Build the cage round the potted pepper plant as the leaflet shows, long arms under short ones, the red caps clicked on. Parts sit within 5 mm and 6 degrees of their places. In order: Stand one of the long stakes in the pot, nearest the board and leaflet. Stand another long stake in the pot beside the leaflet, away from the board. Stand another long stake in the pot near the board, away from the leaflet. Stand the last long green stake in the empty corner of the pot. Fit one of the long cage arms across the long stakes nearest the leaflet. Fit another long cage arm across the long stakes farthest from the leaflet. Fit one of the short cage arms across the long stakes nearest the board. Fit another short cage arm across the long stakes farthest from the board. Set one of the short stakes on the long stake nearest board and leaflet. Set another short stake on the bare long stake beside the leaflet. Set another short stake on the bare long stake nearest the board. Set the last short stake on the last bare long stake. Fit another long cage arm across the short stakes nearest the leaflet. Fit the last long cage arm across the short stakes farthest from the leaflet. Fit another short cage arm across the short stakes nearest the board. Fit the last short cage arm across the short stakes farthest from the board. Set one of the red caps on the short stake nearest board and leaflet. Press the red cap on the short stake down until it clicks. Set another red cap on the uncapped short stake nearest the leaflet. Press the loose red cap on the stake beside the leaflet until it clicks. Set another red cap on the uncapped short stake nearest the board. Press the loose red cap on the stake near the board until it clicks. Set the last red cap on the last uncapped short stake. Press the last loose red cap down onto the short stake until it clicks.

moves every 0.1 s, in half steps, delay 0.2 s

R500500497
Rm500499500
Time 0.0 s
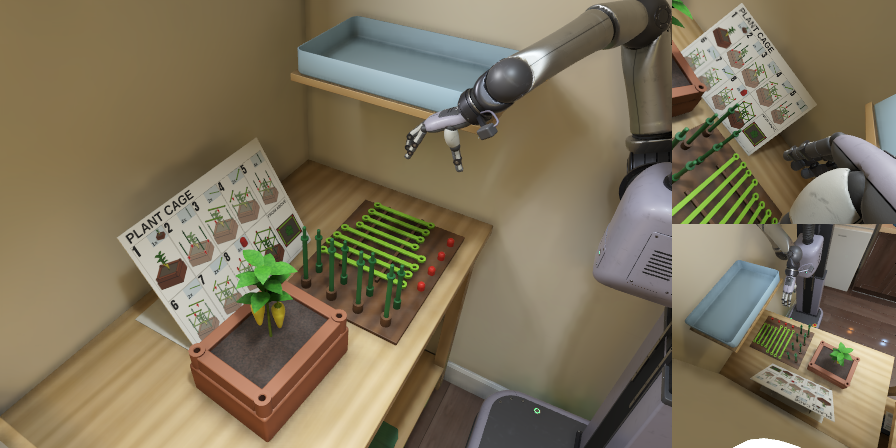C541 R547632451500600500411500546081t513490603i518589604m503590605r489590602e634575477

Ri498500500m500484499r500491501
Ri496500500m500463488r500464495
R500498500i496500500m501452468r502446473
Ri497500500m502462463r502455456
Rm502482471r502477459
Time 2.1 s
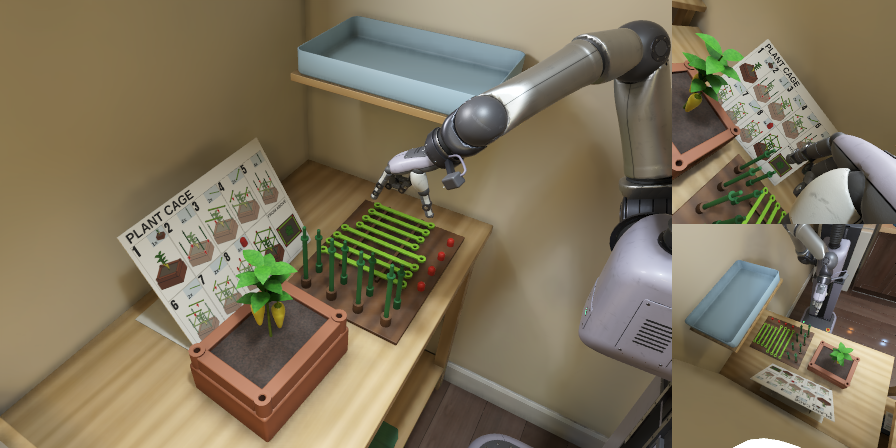C541 R525632411500600500413500548061t513489603i513589604m505537563r491533556e613575435

B501573494
B501572495
B501569495
B500564495
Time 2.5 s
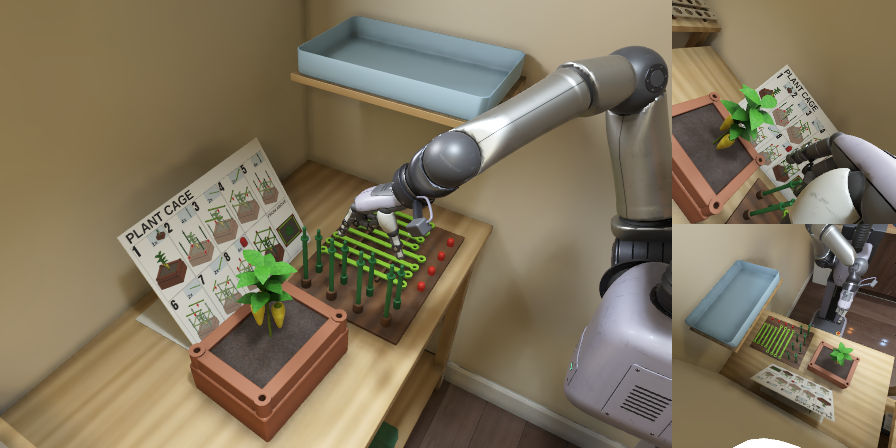C541 R511632387500600500413500550061t513489603i513589604m505537563r491533556e599575409

B500559495
B500553496
B501546496
B501538497
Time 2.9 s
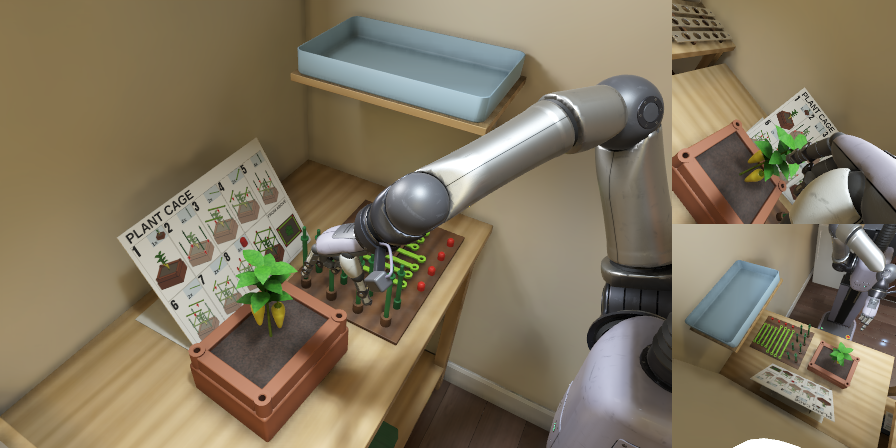C541 R499632366500600500414500551061t513489603i513589604m505537563r491533556e587575387

B501530497
B500521498
B500512499
hold
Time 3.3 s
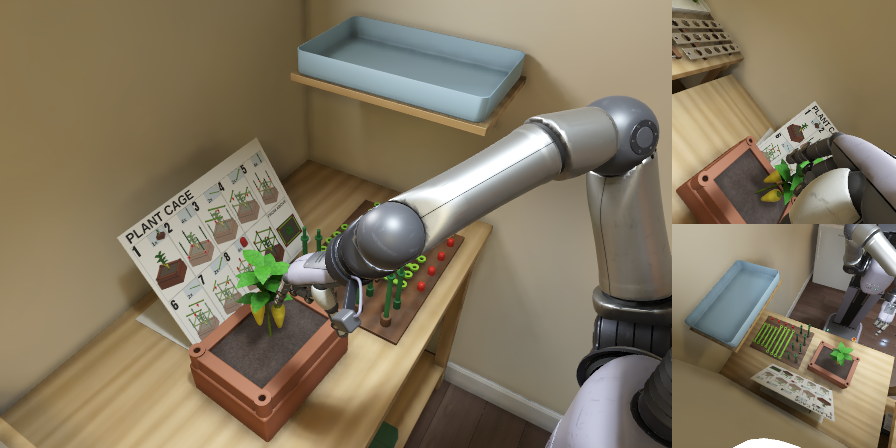C541 R492632356500600500414500552061t513489603i513589604m505537563r491533556e580575376

hold
hold
hold
hold
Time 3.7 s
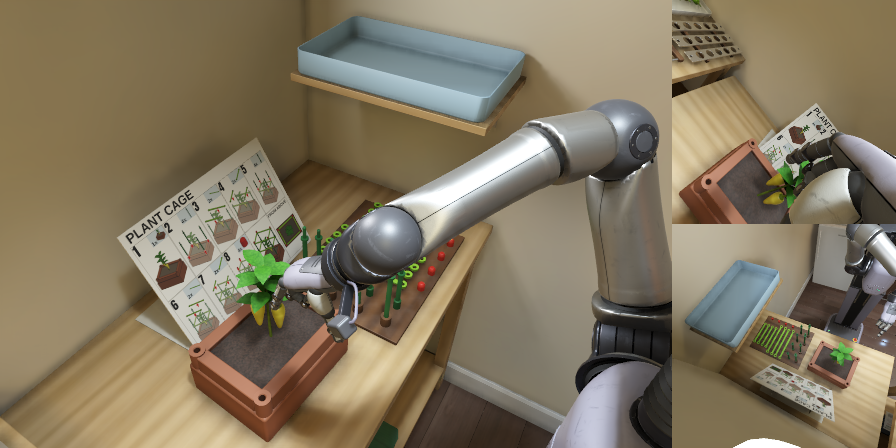C541 R492632355500600500414500552061t513489603i513589604m505537563r491533556e580575375

hold
R499498498498500501500
R492498499497498505500
R482496497492496512500e498512523
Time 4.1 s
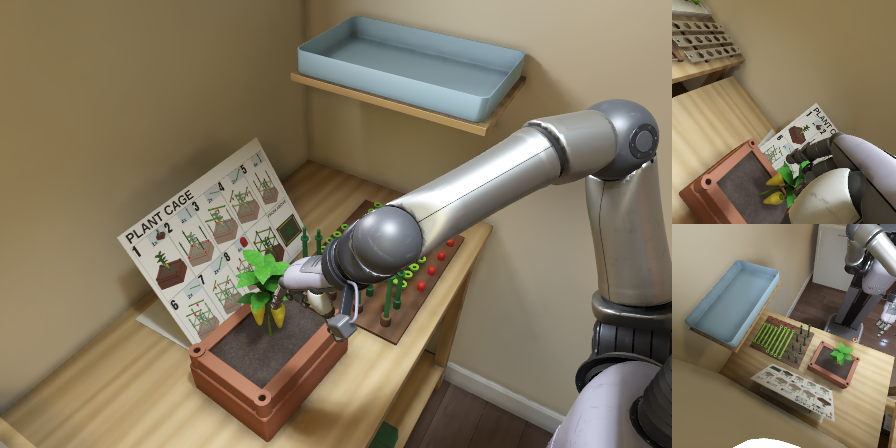C541 R492632355500600500414500552061t513489603i513589604m505537563r491533556e580575376

R471492496485492520500e496520539
R461486496480490529500e496530555
R453480499473488537500e497538567
R449472500466488543500e499550578
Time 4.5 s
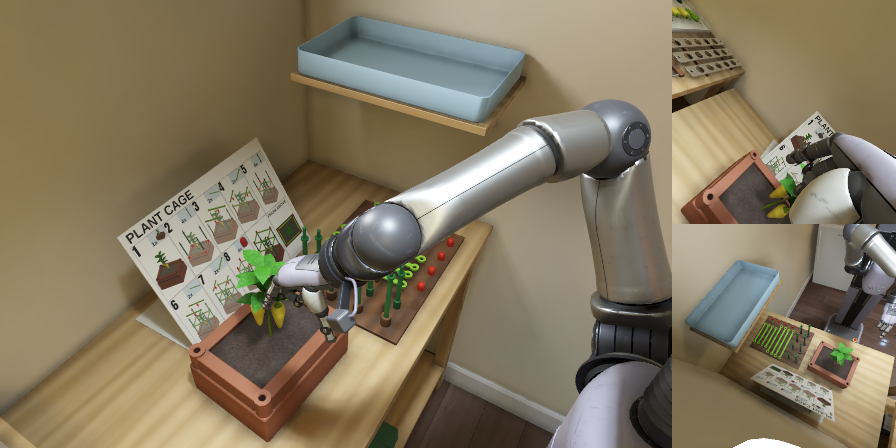C541 R487631355490599493413495549061t513489603i513589604m505537563r491533556e579578381

R447462504459486551500e502562588
R450452512453486556500e509576593
R458440524448484563500e517590597
R472432541445484565500e528602595
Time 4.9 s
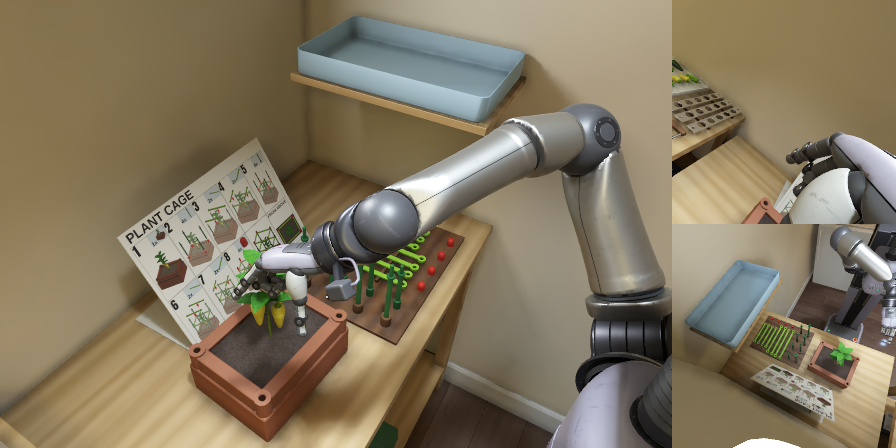C541 R478625355465589470413480545061t513489603i513589604m505537563r491533556e580587394

R489428560446484567500e540612594
R511432581449484567500
R536442595456484566500
R560458606465484562500
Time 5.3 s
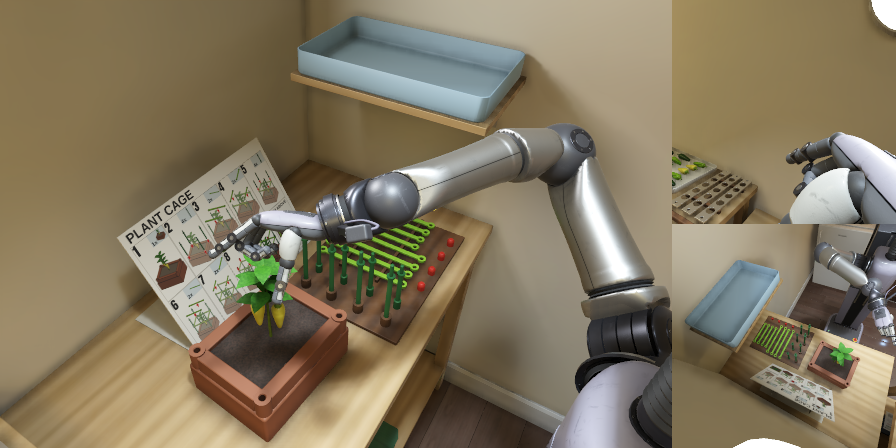C541 R474612363441557443420462546061t513489603i513589604m505537563r491533556e585605410

R582482611477484554500
R601508609490484544500
R615536597502484532500e621588510
R622564584514484517500e626574496
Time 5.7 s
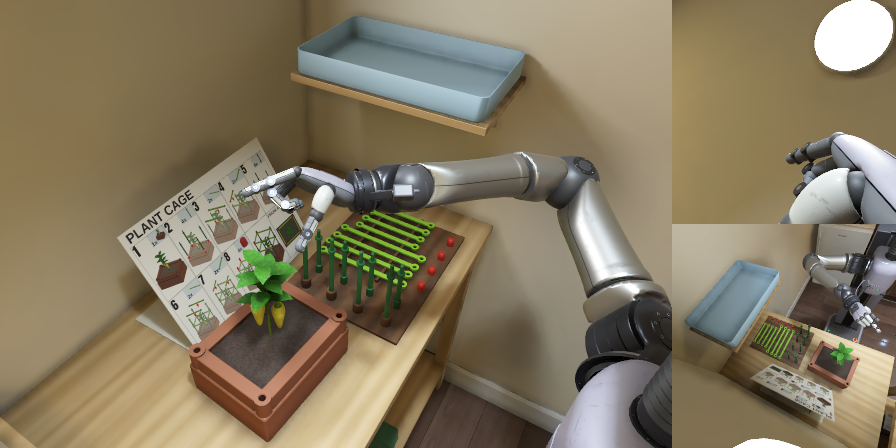C541 R483607378433527431430446547061t513489603i513589604m505537563r491533556e596621418

R626592570524484498500e629556481
R626614557533486481500e627534469
R626628547538488464500e619516460
R623636544538492451500
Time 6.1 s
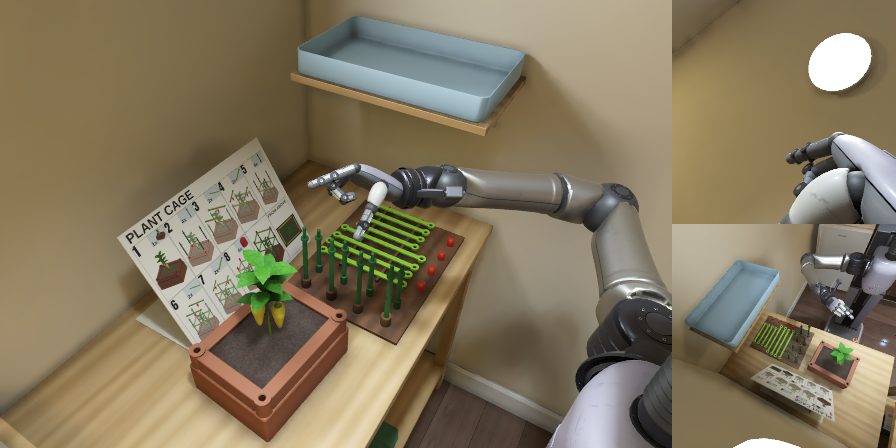C541 R507620394438530428430437534061t513489603i513589604m505537563r491533556e622635416

R622636543537496441500
R619632542537500434500
R618620541534504431500
R611604539531506434500
